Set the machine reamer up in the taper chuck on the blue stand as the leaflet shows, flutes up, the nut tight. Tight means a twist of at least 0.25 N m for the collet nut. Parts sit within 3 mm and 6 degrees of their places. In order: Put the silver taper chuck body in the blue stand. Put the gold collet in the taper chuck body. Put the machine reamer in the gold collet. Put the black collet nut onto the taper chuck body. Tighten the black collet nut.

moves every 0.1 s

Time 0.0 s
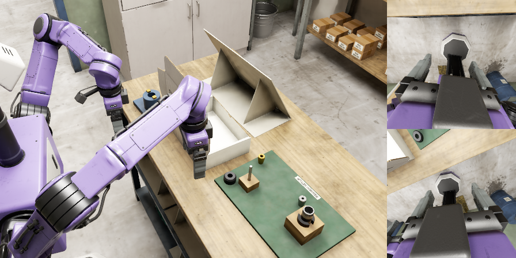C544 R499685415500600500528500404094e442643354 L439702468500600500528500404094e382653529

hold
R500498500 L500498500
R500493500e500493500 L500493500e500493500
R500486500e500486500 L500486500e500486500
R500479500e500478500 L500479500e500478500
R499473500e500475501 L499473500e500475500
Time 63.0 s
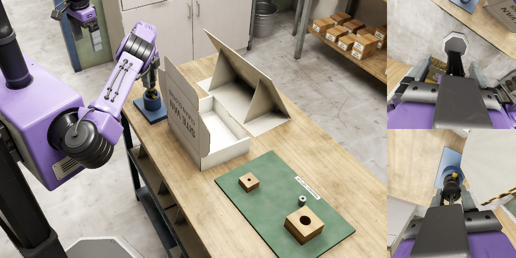C544 R454727554500600500453500412042e459642476 L412663523500600500573500432094e332615546

hold
R500502501500502500500
hold
hold
R500503501500500500512
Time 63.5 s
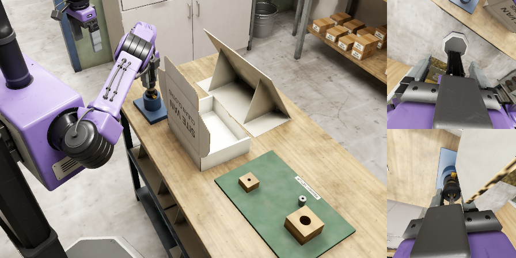C544 R454727554500600500447500415042e458641476 L412663523500600500573500432094e332615546

hold
hold
hold
R500499499500497500500
R500499499500477500500
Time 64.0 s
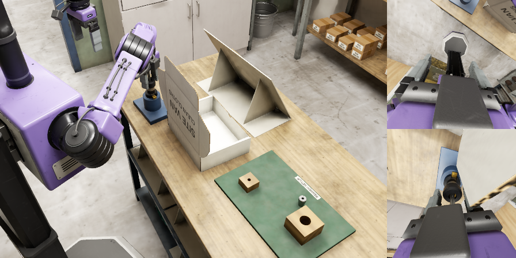C544 R454728555500600500448500415054e458642477 L412663523500600500573500432094e332615546

R500499500500455500500e511507498
R500500500500439500500
R500501500500433500500
R500500500500432500500e514511497
R500500500500432500500
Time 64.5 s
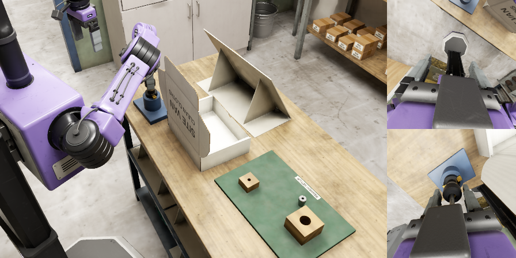C544 R454728555500600500530500404054e463645476 L412663523500600500573500432094e332615546

R500500500500432500500
R500500500500432500500e511512498
R499500500499432500500
R500500500499432500500
R500500500500432500500e509515499
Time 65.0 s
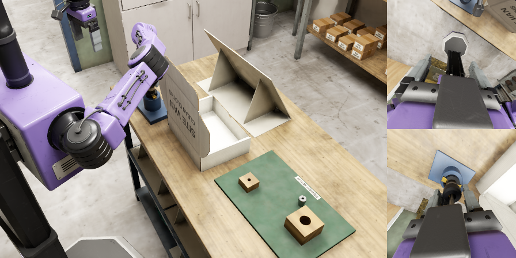C544 R454727555500600500597500478054e468651475 L412663523500600500573500432094e332615546

R500500499500436500500
R500500499500456500500
R500500500500478500500
hold
R500500500500499500460
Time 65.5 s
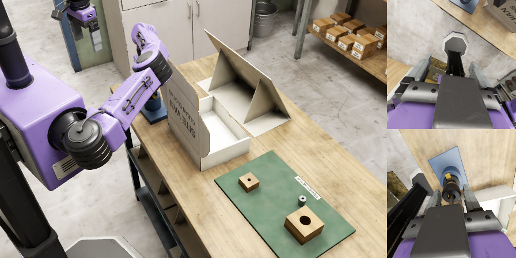C544 R454728555500600500593500537054e470654474 L412663523500600500573500432094e332615546

R500500500500500500460
R500500500500500500460
R500500500500500500490
R500500500500504500490
R500500500500523500490
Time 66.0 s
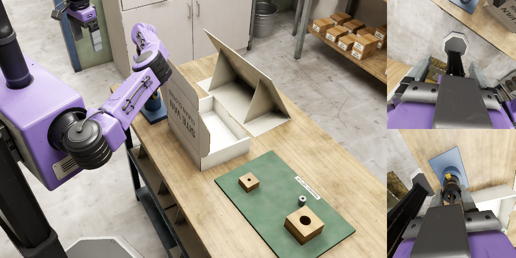C544 R454728555500600500594500534043e470654474 L412663523500600500573500432094e332615546

R500500500500545500500e496492500
R500500500500561500500
R500500500500567500500
R500500500500568499500e492489500
R500500500500568499500
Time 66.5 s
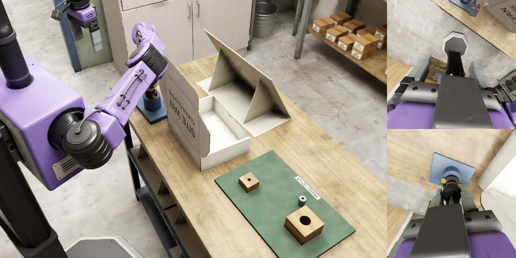C544 R454728554500600500589500454043e467649475 L412663523500600500573500432094e332615546

R500500500500568499500
R500500500500568500500
R500500500501568499500e489488502
R500500500501568499500
R500500501500568499500
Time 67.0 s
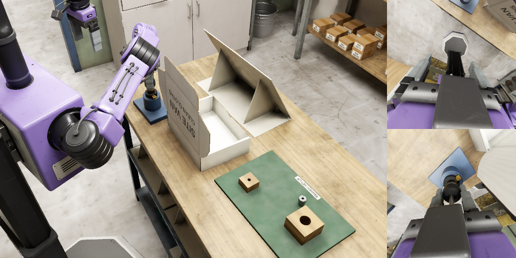C544 R454728554500600500495500400043e462645476 L412663523500600500573500432094e332615546

R500500501500565500500
R500500501500545499500
R500500501501523499500
hold
hold
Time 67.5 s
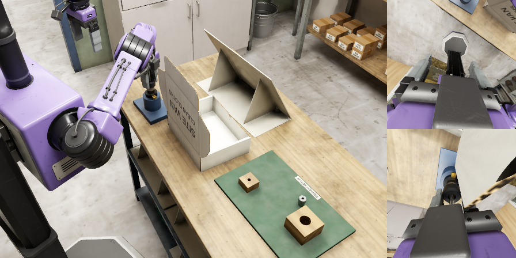C544 R454728554500600500447500415043e458642477 L412663523500600500573500432094e332615546

hold
R500500501500499500511
hold
hold
hold
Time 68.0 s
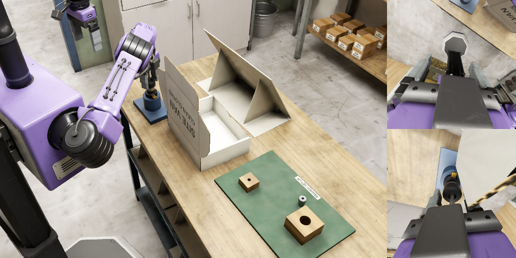C544 R454728554500600500447500415054e458642477 L412663523500600500573500432094e332615546

R500500500500496500500
R500499500500477500500e508505499
R500500500500455500500
R500500500500439500500
R500500500500433500500
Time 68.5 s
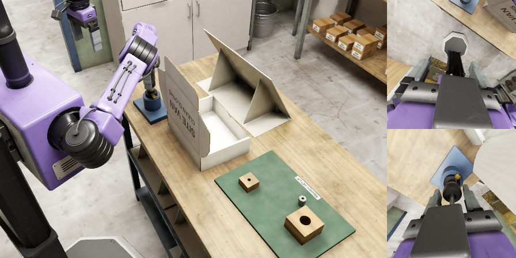C544 R454728555500600500498500400054e461644476 L412663523500600500573500432094e332615547

R500500500500432500500e514511497
R500500500500432500500
R500500500500432500500
R500500500500432500500e511512498
R500500499499432500500
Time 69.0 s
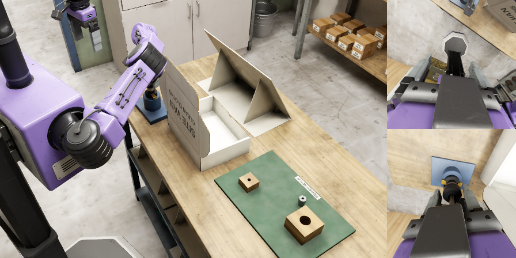C544 R454728555500600500586500449054e466648475 L412663523500600500573500432094e332615546

R500500499499432500500
R500500500500432500500e509513498
R500500500500436500500
R500500500500455500500
hold
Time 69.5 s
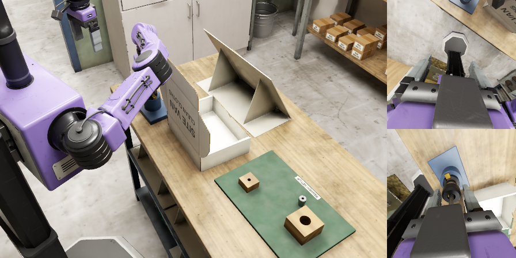C544 R454728554500600500594500535054e470653474 L412663523500600500573500432094e332615546

hold
R500500500500499500460
R500500500500500500460
R500500500500500500490
R500500500500501500490
R500500500500504500490
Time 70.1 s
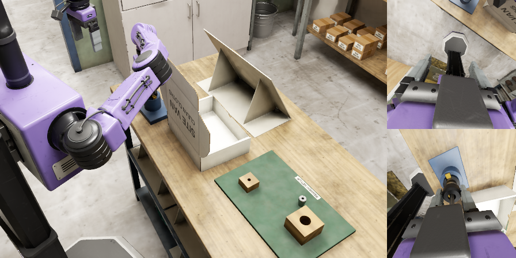C544 R454728554500600500593500537043e470654474 L412663523500600500573500432094e332615546

R500500500500524500500e498499502
R500500500500545500500
R500500500500561500500
R500500500500567500500e491488502
R500500500500568500500
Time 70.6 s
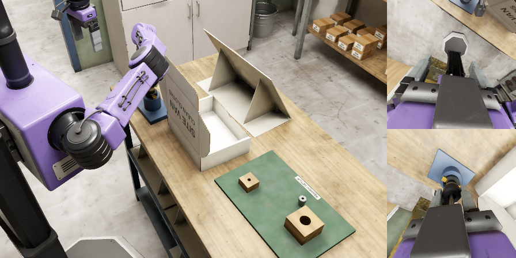C544 R454728554500600500593500464043e467650475 L412663523500600500573500432094e332615546

R500500500500568500500
R500500500500568500500e490489502
R500500500501568500500
R500500500501568500500
R500500500501568499500e489490502
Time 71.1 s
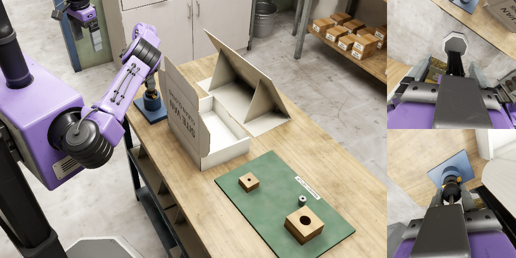C544 R454728554500600500516500401043e463645476 L412663523500600500573500432094e332615547

R500500501501568499500
R500500501501564499500
R500500501501545500500
R500500501500523499500
hold
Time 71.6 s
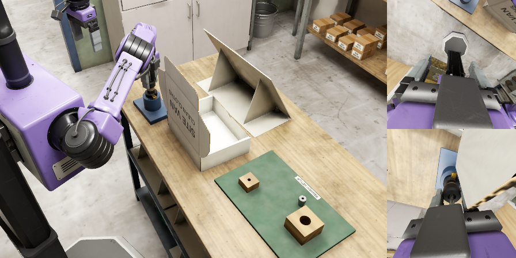C544 R454728554500600499447499415043e458642476 L412663523500600500573500432094e332615546

hold
R500500501501500500500
hold
hold
R500500501500499500511
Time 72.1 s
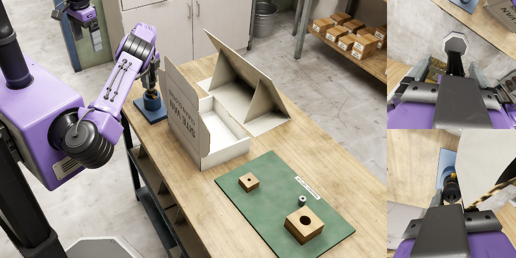C544 R454728554500600500447500415044e458642476 L412663523500600500573500432094e332615546

hold
R500500501
hold
R500500500501496500500
R500500499500477500500
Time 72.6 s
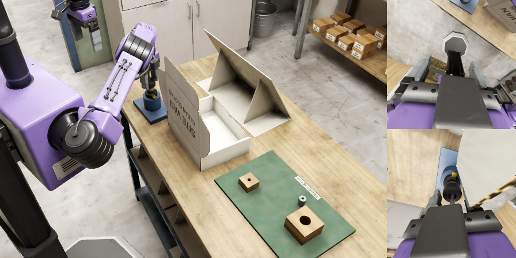C544 R454728555500600500450500414054e458642477 L412663523500600500573500432094e332615546

R500500500500455500500e511506497
R500500500500439500500
R501500500500433500500
R501500500500432500500e513511498
R500500500500432500500
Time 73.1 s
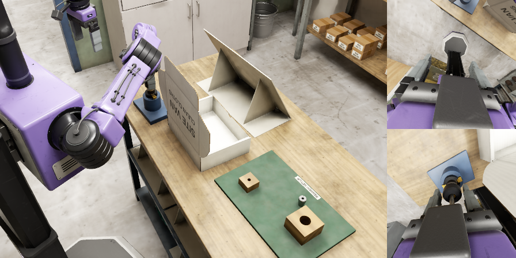C544 R454728555500600500530500404054e463646476 L412663523500600500573500432094e332615546

R499500500500432500500
R500500500500432500500e511513499
R500500499499432500500
R500500500499432500500
R500500500500432500500e509515499
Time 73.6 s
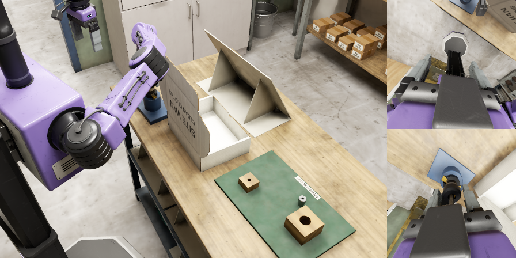C544 R454728555500600500599500488054e468651475 L412663523500600500573500432094e332615546

R500500500500436500500
R500500500500456500500
R500500500500478500500
hold
R500500500500499500460
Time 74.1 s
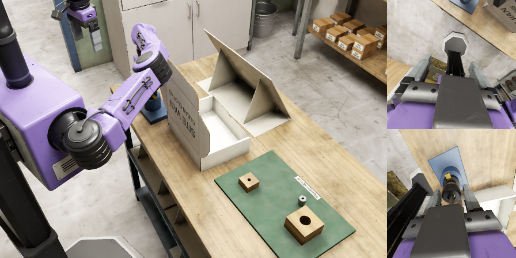C544 R454728555500600500593500537054e470655474 L412663523500600500573500432094e332615546

R500500500500500500460
R500500500500500500460
R500500500500500500490
R500500500500504500490
R500500500500523500490
R500500500500545500500e496492500
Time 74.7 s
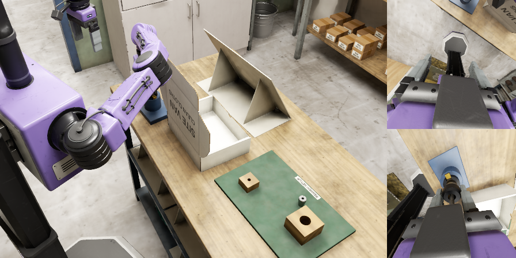C544 R454728555500600500594500534043e470654474 L412663523500600500573500432094e332615546

R500500500500561500500
R500500500500567500500
R500500500500568500500e491488501
R500500500500568500500
R500500500500568500500
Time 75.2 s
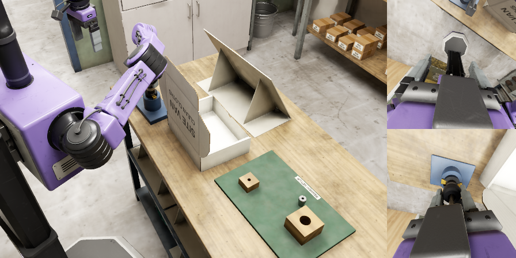C544 R454728554500600500578500437043e466649475 L412663523500600500573500432094e332615546

R500500500500568499500e490489500
R500500500501568499500
R500500500501568499500
R500500501500568499500
R499500501500565499500e488493502
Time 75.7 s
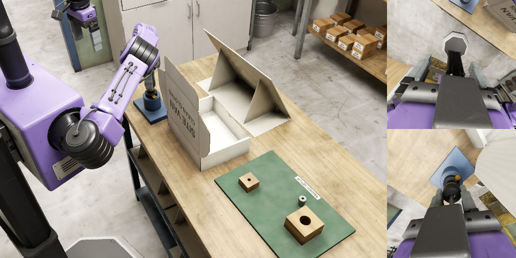C544 R454728554500600500485500401043e461644476 L412663523500600500573500432094e332615546

R500500501500545499500
R500500501501523500500
hold
hold
hold
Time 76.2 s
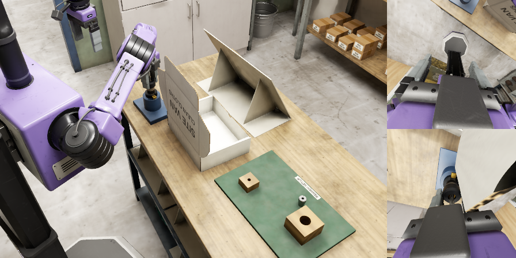C544 R454728554500600500447500415043e459643476 L412663523500600500573500432094e332615546

R500500502500499499511
hold
R500500500500496500500
R500499499500477500500
R500499499500454500500
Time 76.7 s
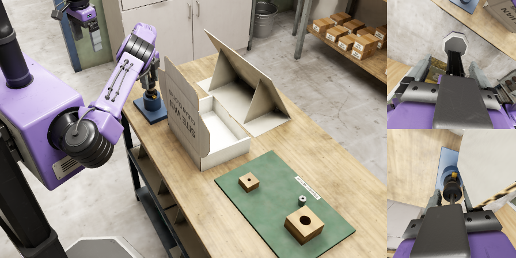C544 R454728555500600500454500411054e459643476 L412663523500600500573500432094e332615546

R500500500500438500500
R500500500500433500500
R500500500500432500500e515512498
R500500500500432500500
R500500500499432500500
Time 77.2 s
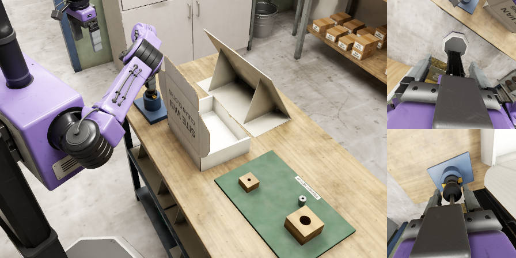C544 R454728555500600500549500413054e465647475 L412663523500600500573500432094e332615546

R501500500499432500500
R500500500499432500500e510514497
R500500500500432501500
R500500500500432501500
R500500500500436500500
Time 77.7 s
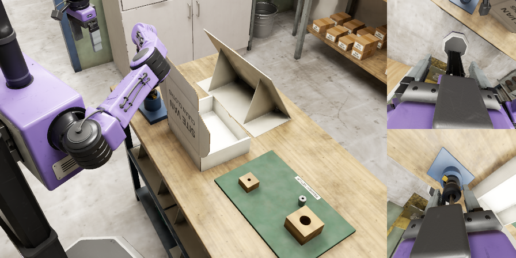C544 R454728555500600500600500499054e469652475 L412663523500600500573500432094e332615546

R500500500500456500500
R500500500500478500500e503506499
hold
R500500499500499500460
R500500500500500500460
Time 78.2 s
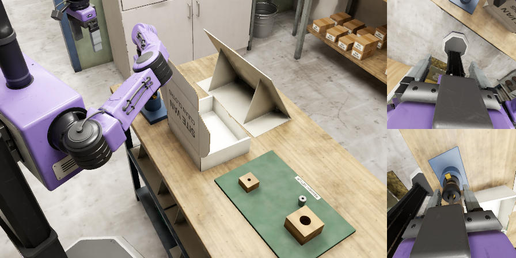C544 R454728555500600500593500537054e470655474 L412663523500600500573500432094e332615546

R500500500500500500460
R500500500500500499490
R500500500500504500490
R500500500500523500490
R500500500500546500500
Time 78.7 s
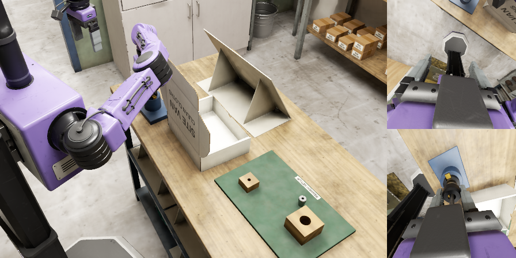C544 R454728554500600500595500530042e470654474 L412663523500600500573500432094e332615546

R500500500500562500500e493489502
R500500500500567500500
R500500500500568500500
R500500500500568500500e491489502
R500500500500568499500
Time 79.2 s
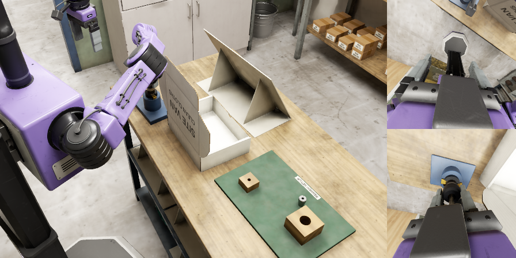C544 R454728554500600500577500437042e466649475 L412663523500600500573500432094e332615547

R500500500500568499500
R500500500500568499500e489490502
R500500500500568499500
R500500501500568499500
R500500501500564499500
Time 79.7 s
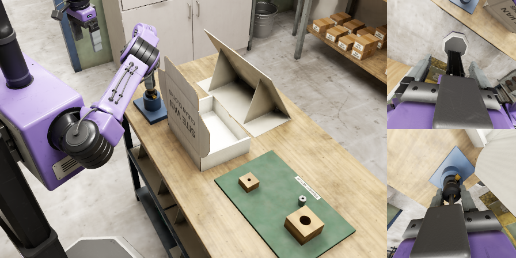C544 R454728554500600500484500401042e461644476 L412663523500600500573500432094e332615546

R500500501500545499500
hold
R500500501501507500500
hold
hold
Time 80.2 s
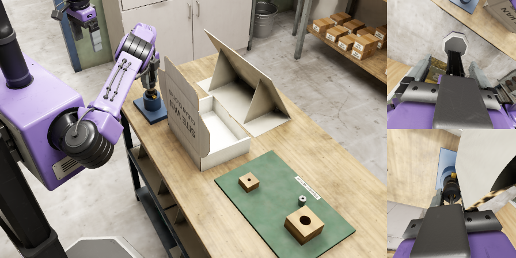C544 R454728554500600500447500415042e458642477 L412663523500600500573500432094e332615546

hold
R500500501500499500512
hold
hold
hold
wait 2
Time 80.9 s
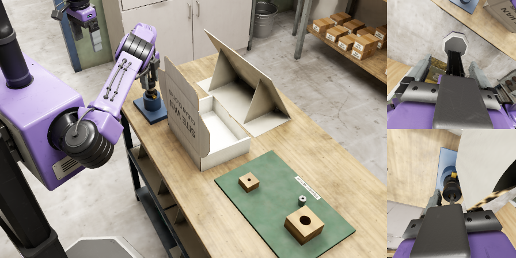C544 R454728554500600500447500415054e458642477 L412663523500600500573500432094e332615546

R500500500500496500500
R500500500500477500500e508505498
R500500500500454500500
R500500500500438500500
R501499500500433500500
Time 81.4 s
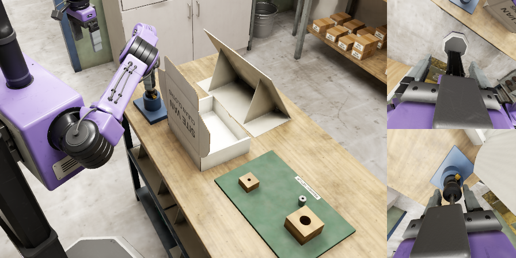C544 R454728555500600500499500400054e461644476 L412663523500600500573500432094e332615546

R500500500500432500500e513511498
R500500500500432500500
R500500499500432500500
R500500499499432500500e511514498
R499500500499432500500
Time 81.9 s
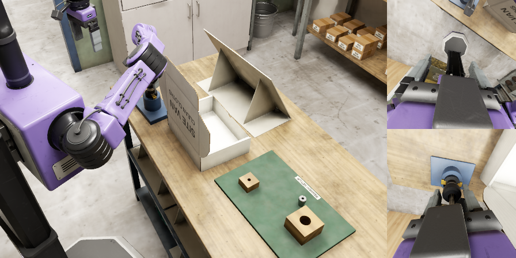C544 R454728554500600500586500449054e466649475 L412663523500600500573500432094e332615546

R500500500500432500500
R500500500500433500500e509513498
R500500500500436500500
R500500500500456500500
R500500500500477500500
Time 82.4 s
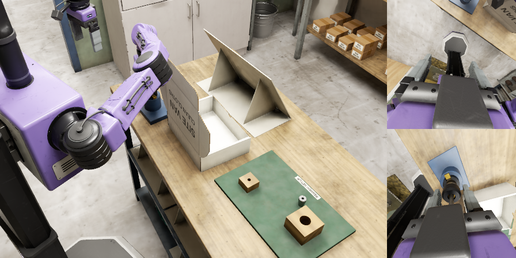C544 R454728555500600500595500532054e470654474 L412663523500600500573500432094e332615546

hold
R500500500500499500460
R500500500500501500460
R500500500500501500460
R500500500500500500490
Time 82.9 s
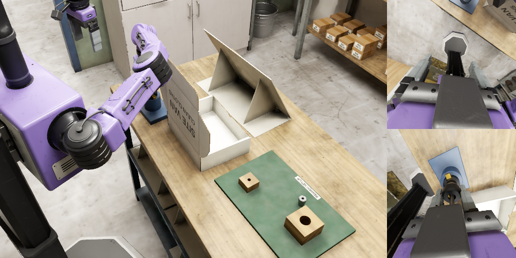C544 R454728554500600500593500537043e470655474 L412663523500600500573500432094e332615546

R501500500500504500490
R500500500500523500490
R501500500500545500500e496493501
R500500500500561500500
R500500500500567500500
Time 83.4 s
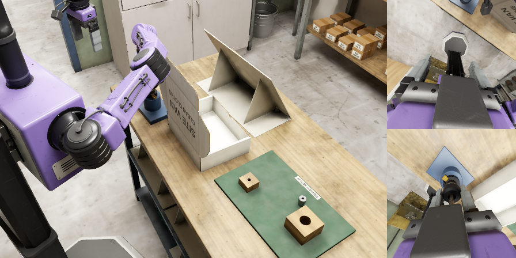C544 R454728554500600500599500484042e469652475 L412663523500600500573500432094e332615546

R500500500500568500500e491488502
R500500500500568500500
R500500500500568499500
R500500500500568499500e489489502
R500500500500568499500
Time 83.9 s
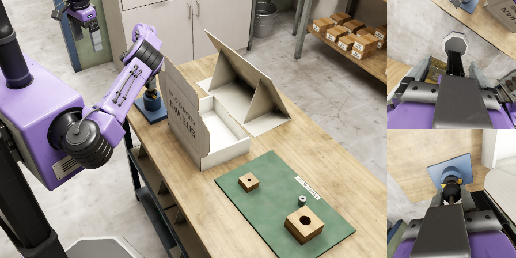C544 R454728554500600500536500407042e464647476 L412663523500600500573500432094e332614547

R500500500500568500500
R500500500501568499500e488490502
R500500501500565499500
R500500501500545499500
R500500501501523500500
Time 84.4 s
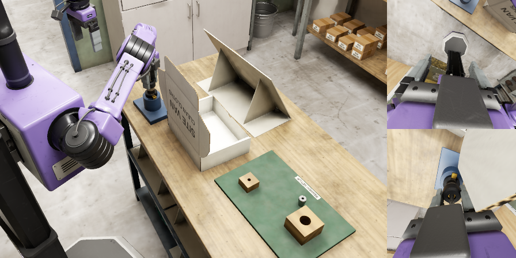C544 R454728554500600499449499414042e459643477 L412663523500600500573500432094e332615546

hold
hold
hold
R500500502500499499512
hold
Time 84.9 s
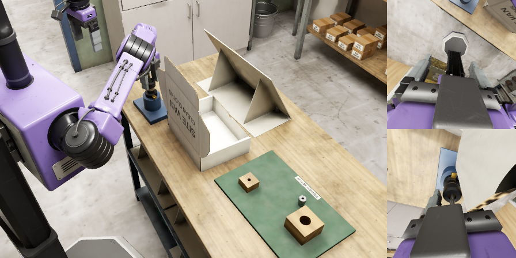C544 R454728554500600500447500415054e459643476 L412663523500600500573500432094e332615546

hold
hold
R500499499500496500500
R500499499500477501500
R500500499500455501500
